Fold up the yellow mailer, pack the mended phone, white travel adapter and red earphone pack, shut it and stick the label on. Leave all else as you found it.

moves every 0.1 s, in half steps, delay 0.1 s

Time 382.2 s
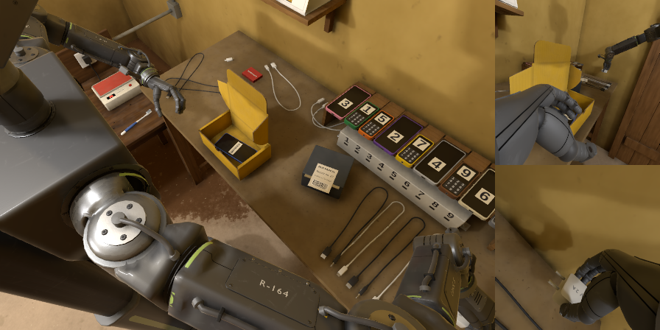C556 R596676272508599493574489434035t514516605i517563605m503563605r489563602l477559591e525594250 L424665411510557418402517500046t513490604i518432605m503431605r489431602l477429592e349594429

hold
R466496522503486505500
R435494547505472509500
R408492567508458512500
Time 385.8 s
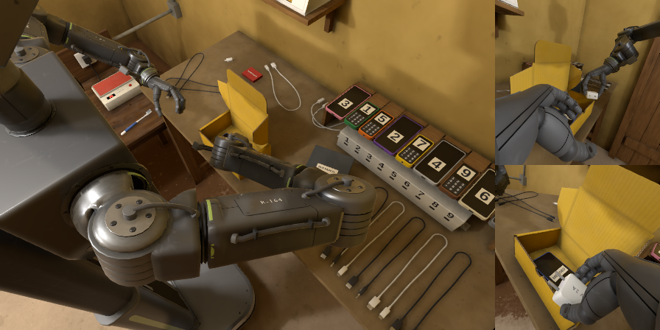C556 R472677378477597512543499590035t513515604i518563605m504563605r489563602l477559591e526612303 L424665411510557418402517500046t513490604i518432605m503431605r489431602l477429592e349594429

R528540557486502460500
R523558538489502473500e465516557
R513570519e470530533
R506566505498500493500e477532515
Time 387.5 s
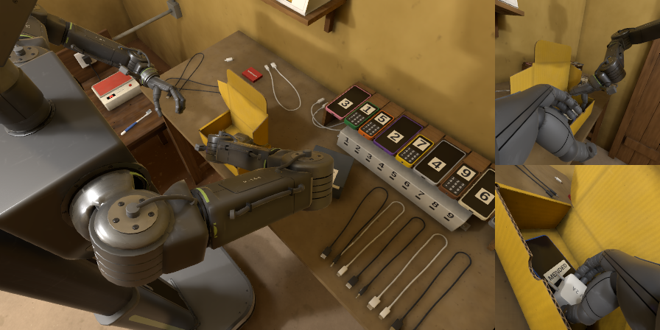C556 R477695389502600505542495590039t513513605i518565605m503565605r489565602l477561591e516619319 L424665411510556418402517500046t513490604i518432605m503431605r489431602l477429592e349594429

Rt500498500i500502500m500503500r500503500l500503500
Rt500494500i500506500m500505500r500506500l500507500
Rt500491500i500509500m500509500r500509500l500513501
Rt500493500
Rl501505500
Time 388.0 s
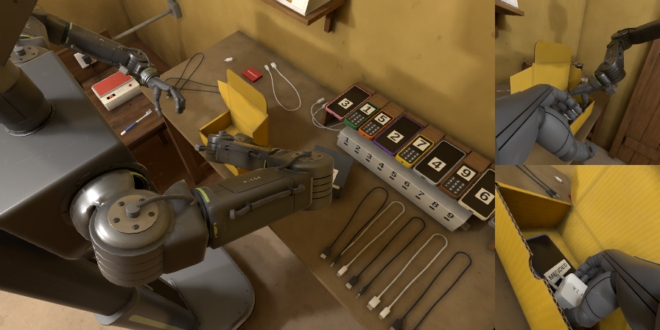C556 R477695389502600505542495590055t513505605i518573605m503573605r489573602l476574592e516619319 L424665411510556418402517500046t513490604i518432605m503431605r489431602l477429592e349594429

Rr500502500l500502499
hold
R500496497
R500488497
R500476497
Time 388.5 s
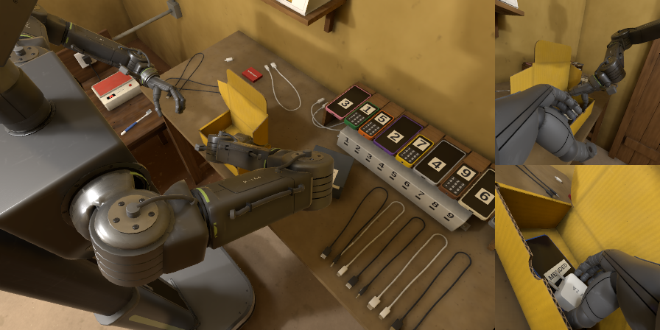C556 R477695389502600505542495590058t513504605i518574605m503574605r489575602l477573592e516619319 L424665411510556418402517500046t513490604i518432605m503431605r489431602l477429592e349594429

R500466497
R498454496
R495436493502500501500e517462501
R490418487502500504500e522454495
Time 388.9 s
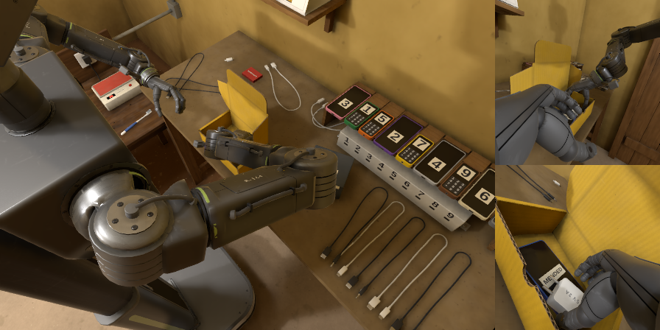C556 R477690389502600505542495590058t513504605i518574605m503574605r489575602l477573592e518617319 L424665411510556418402517500046t513490604i518432605m503431605r489431602l477429592e349594429

R480422471507500516500e530462473
R471436450513498529500
R472452430516500537500
R482460415518500538500
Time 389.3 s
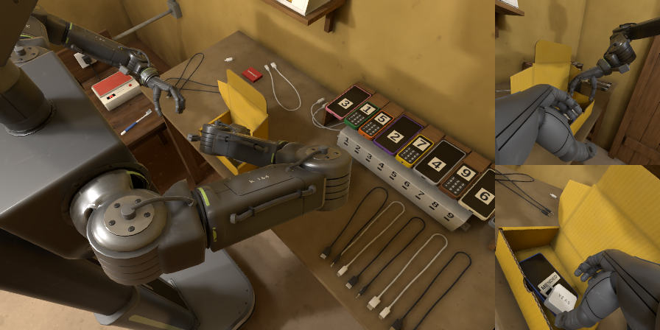C556 R473678385493599509543495590058t513504605i518574605m503574605r489575602l477573592e522611316 L424665411510556418402517500046t513490604i518432605m503431605r489431602l477429592e349594429

R511464400516504534500e541492370
R540466390512508526500
R560466384507512519500
R567468389506512515500
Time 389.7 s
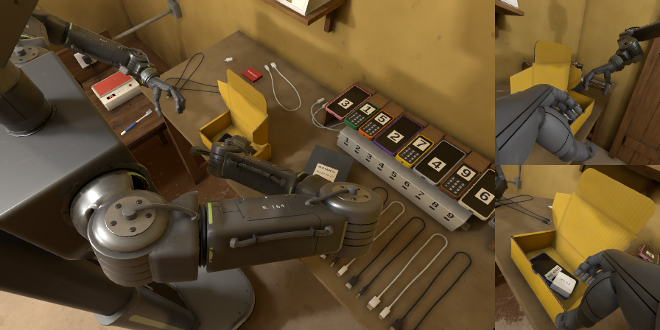C556 R475673370477596517546495589058t513504605i518574605m503574605r489575602l477573592e528611296 L424665411510556418402517500046t513490604i518432605m503431605r489431602l477429592e349594429

R551476417
hold
R509494479500502503500
R502498494
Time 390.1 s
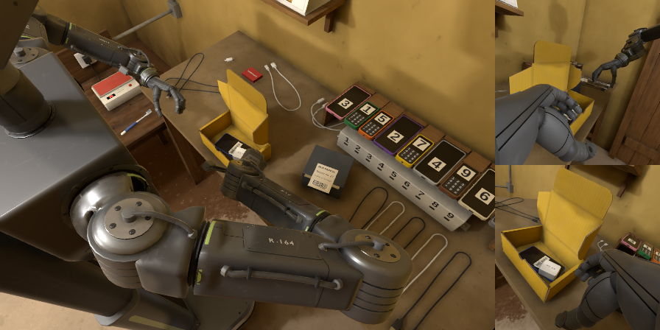C556 R482669358473594521550496587058t513504605i518574605m503574605r489575602l477573592e530606275 L424665411510557418402517500046t513490604i518432605m503431605r489431602l477429592e349594429

hold
hold
hold
hold
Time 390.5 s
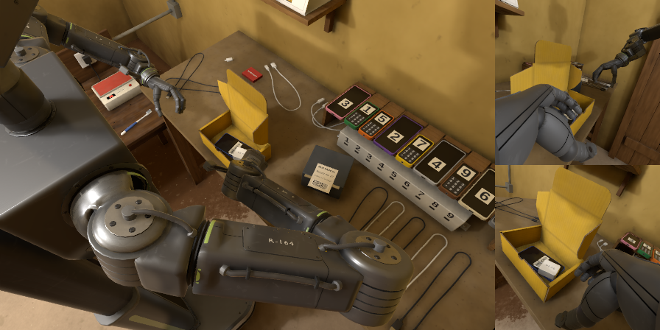C556 R483669358472594520550496586058t513504605i518574605m503574605r489575602l477573592e530606274 L424665411510556418402517500046t513490604i518432605m503431605r489431602l477429592e349594429

R501500496
R501502496
hold
hold
hold
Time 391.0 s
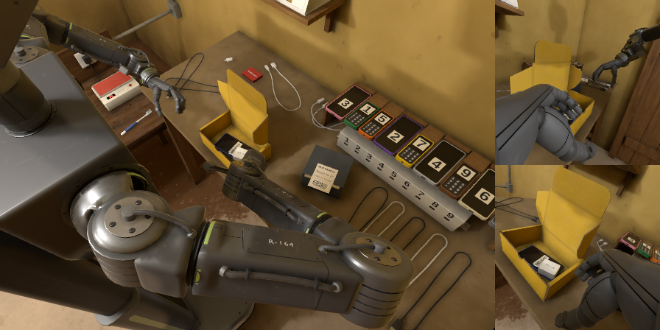C556 R483669358472594520550496586058t513504605i518574605m503574605r489575602l477573592e530606273 L424665411510556418402517500046t513490604i518432605m503431605r489431602l477429592e349594429

hold
B504500500
B514500500
B528500500
B538500500
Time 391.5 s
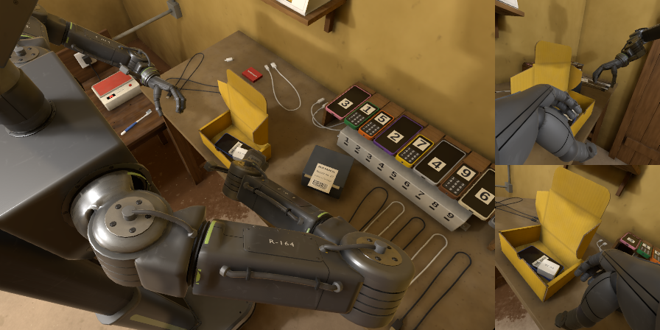C556 R484669358473594521550496586058t513504605i518574605m503574605r489575602l477573592e532606275 L425665412510557418402518500046t513490604i518432605m503431605r489431602l477429592e351594431

B540500500
B535500500
B523500500
hold
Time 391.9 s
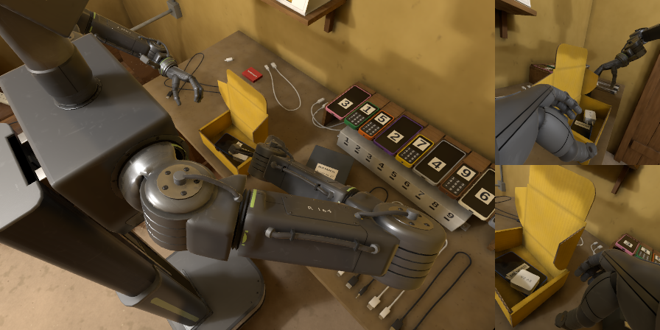C556 R498670370472594520550497586058t513504605i518574605m503574605r489575602l477573592e544606285 L439666423510556418401517500046t513490604i518432605m503431605r489431602l477429592e363594441

hold
hold
hold
hold
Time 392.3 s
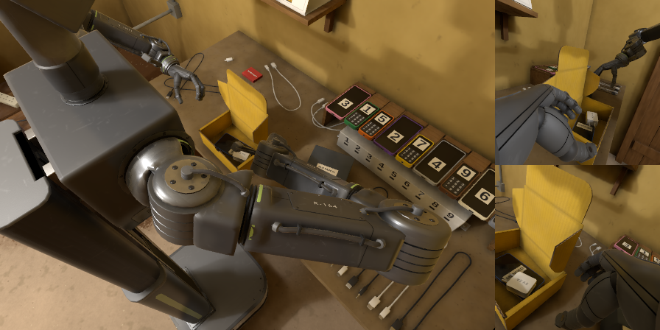C556 R497669369472594521550496586058t513504605i518574605m503574605r489575602l477573592e546606286 L438665423510557418402518500046t513490604i518432605m503431605r489431602l477429592e363594441

hold
hold
hold
hold
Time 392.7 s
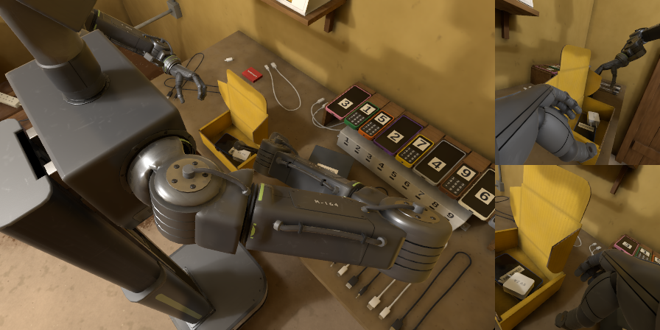C556 R499669371472594520550496586058t513504605i518574605m503574605r489575602l477573592e546606286 L440665424510556418401517500046t513490604i518432605m503431605r489431602l477429592e364594442

hold
hold
hold
hold
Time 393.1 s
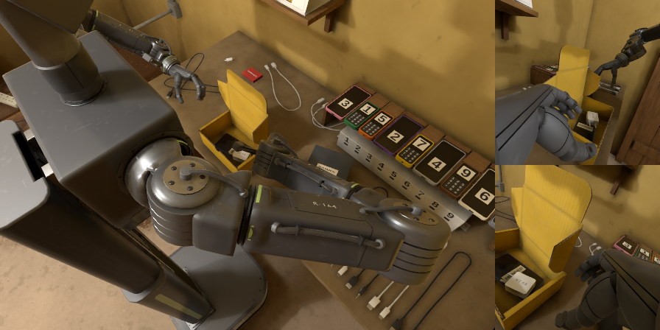C556 R498669370472594520550496586058t513504605i518574605m503574605r489575602l477573592e546606286 L440665424510556418402517500046t513490604i518432605m503431605r489431602l477429592e364594442

hold
hold
hold
Re499500502 Le495508496
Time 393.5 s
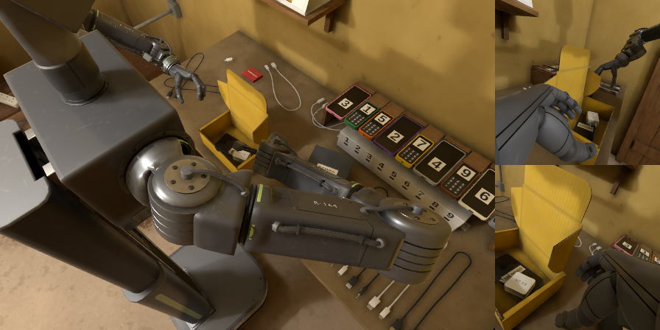C556 R498669370472594520550496586058t513504605i518574605m503574605r489575602l477573592e546606286 L440665424510556418402517500046t513490604i518432605m503431605r489431602l477429592e364594442

hold
hold
Le495506496
R505498491503502503500 L497500513t500504500i500496500m500496500r500496500l500496500
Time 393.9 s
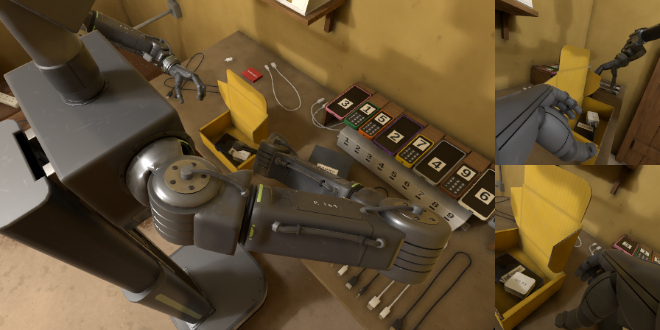C556 R498669370472594520550496586058t513504605i518574605m503574605r489575602l477573592e546606286 L440665424510557418402517500046t513490604i518432605m503431605r489431602l477429592e363595441

R522496474510506513500 L491508552504500498500t500510500i500490500m500491500r500490500l500492498
R537494455515510523500 L484514594507498495500t500512500i500489500m500489500r500489500l500491497
R550494440520512529500 L483518621509494495500e528526510
R554494435523514532500 L487518625511486496500t500504500e525530510
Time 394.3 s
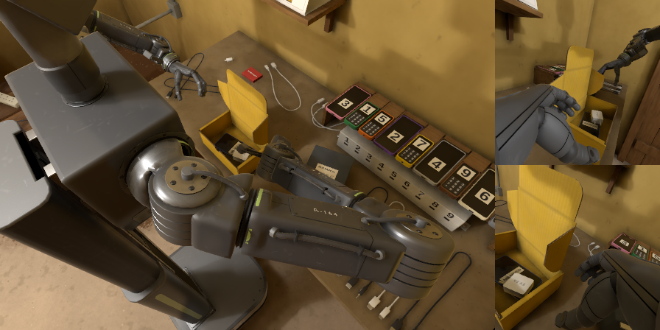C556 R501669367466591526553496584058t513504605i518574605m503574605r489575602l477573592e543605274 L438666433511558419402519500065t513500605i518422605m503422606r489421602l477420590e366597442

R555494434524514533500 L500516609511474499500e516524506
R555494434524514533500 L515512588512464502500
R555494434523514532500 L527506564510456503500
R547496437520514529500 L534504547512452505500
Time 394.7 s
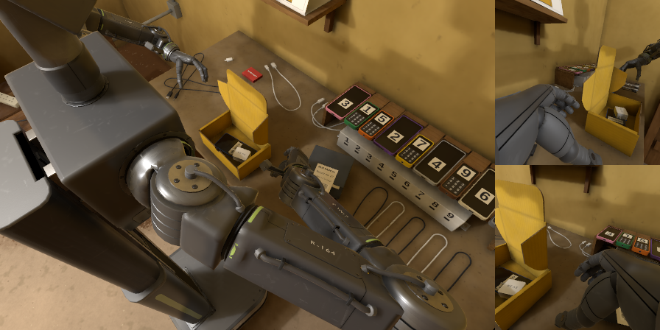C556 R509668359455581538559495580058t513504605i518574605m503574605r489575602l477573592e538603259 L438669449520561424402520491070t513502605i518420605m503420605r489420602l477419589e367600443

R531498456 L536502538512450505500
L537502534512448505500
L537502534512448505500
R501500496502500501500 L537504534512448505500
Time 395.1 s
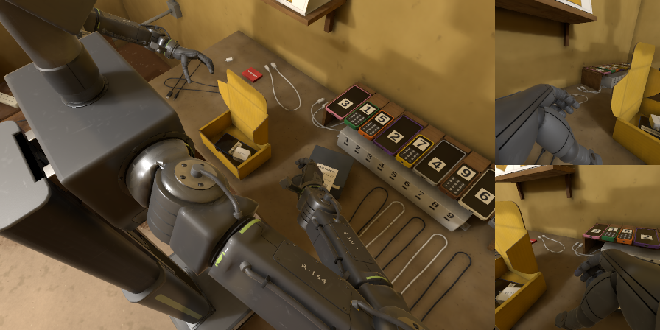C556 R514667352448571547565497576058t513504605i518574605m503574605r489575602l477573592e531601249 L445670456537566435407519467070t513502605i518420605m503420605r489419602l477419589e365599442

L537504534512450505500
L538502532510450503500
L538502532509450505500
L540504530512452507500
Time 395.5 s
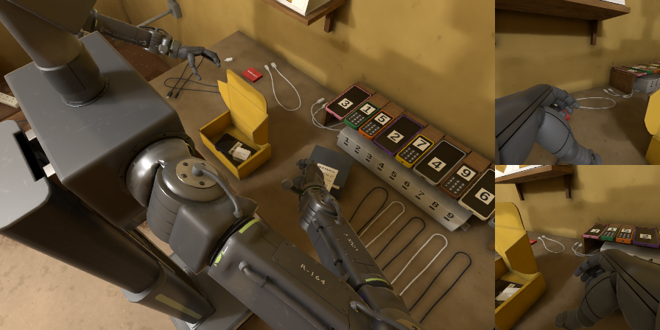C556 R515667351448571548565497576058t513504605i518574605m503574605r489575602l477573592e531601248 L452670463552571453421520442070t513502605i518420605m503420605r489419602l477419589e363597441

L544504531513460513500
L547506531514466517500
L554508532516478524500
L558510533520490532500e532546508
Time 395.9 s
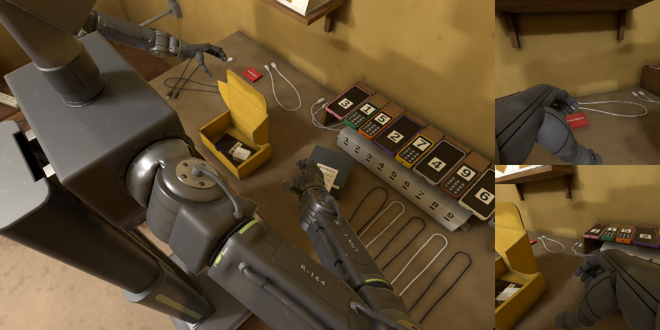C556 R515667351448570548565496576058t513504605i518574605m503574605r489575602l477573592e531601248 L459671469557576469433520428070t513502605i518420605m503420605r489419602l477419589e364599441

L564510535522498539500e548550514
L569508536524504543500e561550517
L569510536524506543500
L570508538524508543500
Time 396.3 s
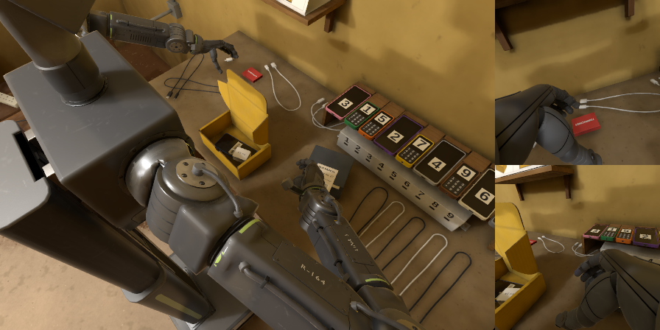C556 R515667351448570548565496576058t513504605i518574605m503574605r489575602l477573592e531600248 L468674474542588480433515428070t513502605i518420605m503420605r489419602l477419589e371606443

L569510536525508545500
L569510536525508545500
L567524535524506543500
L563544534522506539500
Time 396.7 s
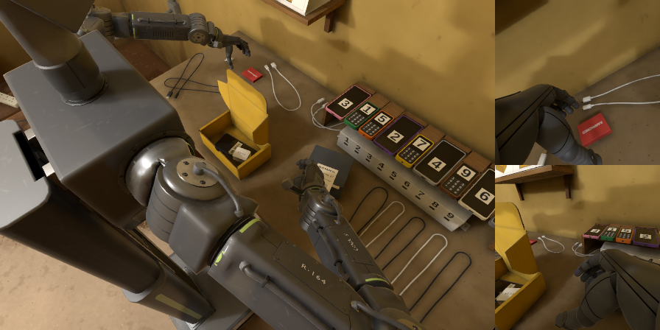C556 R515667351448571548565496576058t513504605i518574605m503574605r489575602l477573592e531600248 L478676481519598490427508432070t513502605i518420605m503420605r489419602l477419589e384613446

L552568528517504530500
L536584522
L518576513
L506548505
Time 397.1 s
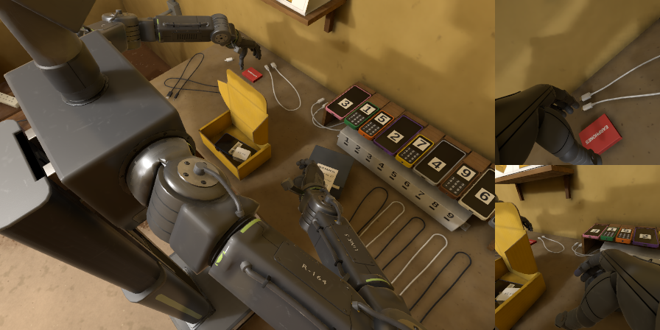C556 R515667351447570548565497576058t513504605i518574605m503574605r489575602l477573592e531600248 L487685486501600499424500435070t513502605i518420605m503420605r489419602l477419589e400619447

hold
hold
L498502499
hold
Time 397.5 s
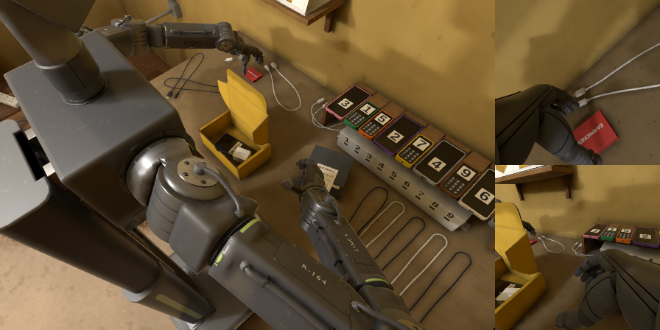C556 R515667351448570548565496576058t513504605i518574605m503574605r489575602l477573592e531600248 L487691487500600500424500435070t513502605i518420605m503420605r489419602l477419589e403622445

hold
hold
R497498500
R496498502
hold
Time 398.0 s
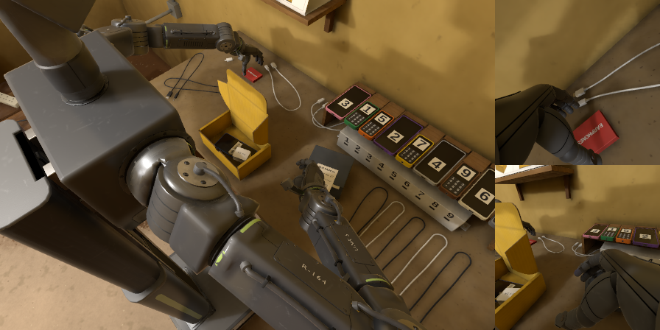C556 R515667351447570548565496576058t513504605i518574605m503574605r489575602l477573592e531600248 L487691487500600500424500435070t513502605i518420605m503420605r489419602l477419589e404622445

R497500500
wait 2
L498508499
L498520499500502500500
L498528499
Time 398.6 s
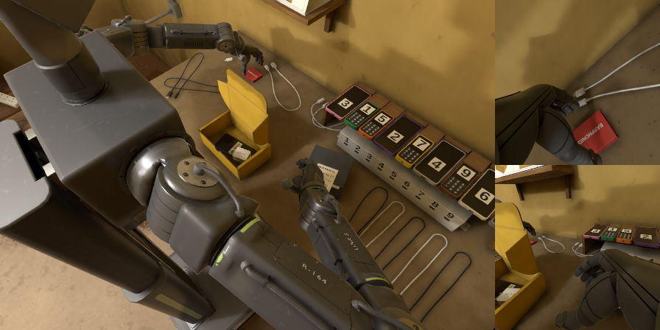C556 R515667352447570548565496576058t513504605i518574605m503574605r489575602l477573592e531600249 L487691487500600500424500435070t513502605i518420605m503420605r489419602l477419589e404623445

L500532500
L500532500500502500500
L498530499
L498522499
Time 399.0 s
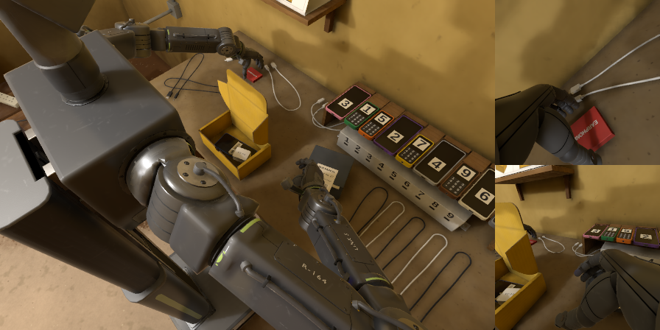C556 R515667352447570548565496576058t513504605i518574605m503574605r489575602l477573592e531600249 L488696487500600500424500435070t513502605i518420605m503420605r489419602l477419589e406625444

hold
hold
hold
hold
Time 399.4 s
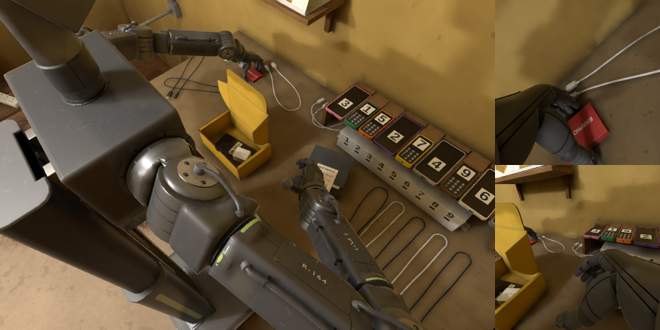C556 R515667352447570548565496576058t513504605i518574605m503574605r489575602l477573592e531600249 L488699487500600500423500436070t513502605i518420605m503420605r489419602l477419589e407626443

Lt500497500i500504500m500502500r500503500l500509503
Lt500492500i500510500m500508500r500509500l500512503
Lt500488500i500513500m500512500r500512500
Lt500489500i500508500m500512500r500512500l500506500
Lt500491500i500506500m500505500r500505500l500504500
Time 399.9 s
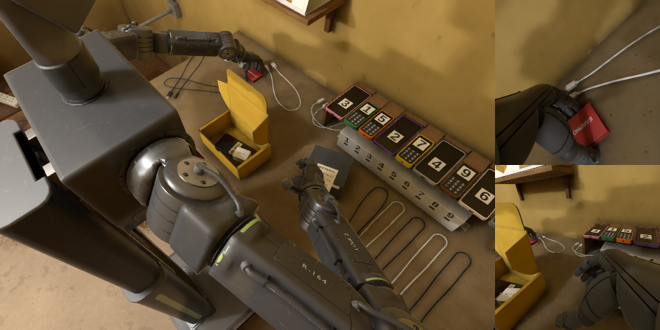C556 R515667352447570548565496576058t513504605i518574605m503574605r489575602l477573592e531600249 L488699487500600500423500436054t513495605i518429605m503427606r489428602l477429592e407626443

Lt500501500i500501500m500502500r500504500
Lt500495500i500503500r500501500l500503500
Lt500489499i500506500m500502499
Lt500484498i499508499m500503499r500501500
hold
L498496499t500484498i500510499m500506499l500502500
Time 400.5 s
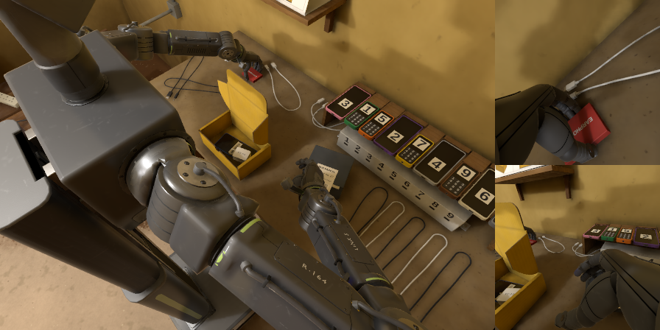C556 R515667352447570548565496576058t513504605i518574605m503574605r489575602l477573592e531600249 L488699487500600500423500436045t513490605i518433605m503432605r489432602l477435592e407626443

L498486499r501502500
L498470499l500502500
L498448499
L498428499e479464519
